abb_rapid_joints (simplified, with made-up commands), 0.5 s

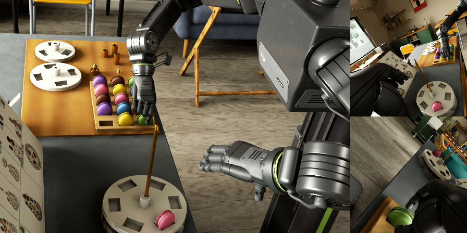R joints 60 61 -87 114 95 -47 -49, 385 -149 45, -1 0 -100, -3 100 0, 19, tips 12 17 105, 12 61 105, 6 36 62, -8 34 55, -18 33 49. L joints -49 69 69 114 128 -80 -34, 336 375 298, -3 -36 -93, -66 71 -25, 81, tips 13 10 103, 18 -89 104, 3 -90 105, -11 -90 102, -24 -88 86. Torso joints 775. Base. Camera 616 906 804, -24 -79 -57, -97 19 14
T_ROB_R: MoveAbsJ [59.8,60.5,-87.0,114.4,94.5,-47.4,-48.9], v10, fine, tool0;
T_ROB_R: g_MoveTo 19.0;
T_ROB_R: Set_thumb [12.5,17.1,104.7];
T_ROB_R: Set_index [12.4,61.1,105.3];
T_ROB_R: Set_middle [5.6,36.4,61.9];
T_ROB_R: Set_ring [-8.4,33.9,54.9];
T_ROB_R: Set_little [-17.6,32.6,49.4];
T_ROB_L: MoveAbsJ [-49.4,68.9,69.3,114.1,128.1,-79.7,-34.4], v10, fine, tool0;
T_ROB_L: g_MoveTo 80.6;
T_ROB_L: Set_thumb [12.6,10.4,103.3];
T_ROB_L: Set_index [17.7,-89.0,104.2];
T_ROB_L: Set_middle [3.3,-89.5,105.2];
T_ROB_L: Set_ring [-10.5,-90.1,102.1];
T_ROB_L: Set_little [-23.6,-87.9,85.7];
Set_torso [774.6];
Set_base [0.0,0.0,0.0];

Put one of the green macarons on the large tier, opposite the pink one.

T_ROB_R: MoveAbsJ [59.8,60.5,-87.0,114.4,94.4,-47.3,-48.9], v10, fine, tool0;
T_ROB_R: g_MoveTo 12.6;
T_ROB_R: Set_thumb [12.5,21.3,104.9];
T_ROB_R: Set_index [12.5,56.8,105.3];
T_ROB_R: Set_middle [5.6,36.4,62.4];
T_ROB_R: Set_ring [-8.1,33.9,55.6];
T_ROB_R: Set_little [-18.1,32.6,50.1];
Set_base [0.1,0.2,0.0];
